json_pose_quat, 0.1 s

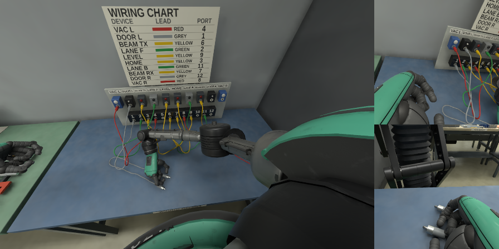R 328 -64 -1, -39 -40 -83, -73 68 1, 11, tips 17 28 106, 17 65 108, 6 43 73, -10 40 66, -22 39 60. L 481 289 224, -22 -73 -65, -97 24 5, 11, tips 18 -28 106, 17 -65 108, 6 -43 74, -10 -40 66, -21 -39 60. Base. Head -28 45. Camera 79 -38 596, 61 -33 -72, -47 -88 1
{"right": {"position": [0.328, -0.064, -0.001], "rotation": [0.269, 0.382, -0.877, 0.113], "gripper": 0.011, "thumb": [0.017, 0.028, 0.106], "index": [0.017, 0.065, 0.108], "middle": [0.006, 0.043, 0.073], "ring": [-0.010, 0.040, 0.066], "little": [-0.022, 0.039, 0.060]}, "left": {"position": [0.481, 0.289, 0.224], "rotation": [0.344, 0.568, -0.709, 0.239], "gripper": 0.011, "thumb": [0.018, -0.028, 0.106], "index": [0.017, -0.065, 0.108], "middle": [0.006, -0.043, 0.074], "ring": [-0.010, -0.040, 0.066], "little": [-0.021, -0.039, 0.060]}, "base": [0.000, 0.000, 0.000], "head": [-0.487, 0.784]}

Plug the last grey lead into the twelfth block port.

{"right": {"position": [0.329, -0.065, -0.003], "gripper": 0.007, "thumb": [0.017, 0.032, 0.106], "index": [0.018, 0.062, 0.108], "middle": [0.006, 0.044, 0.075], "ring": [-0.010, 0.041, 0.065], "little": [-0.021, 0.039, 0.060]}, "left": {"gripper": 0.012, "thumb": [0.018, -0.027, 0.107], "ring": [-0.010, -0.040, 0.065]}, "head": [-0.484, 0.784]}
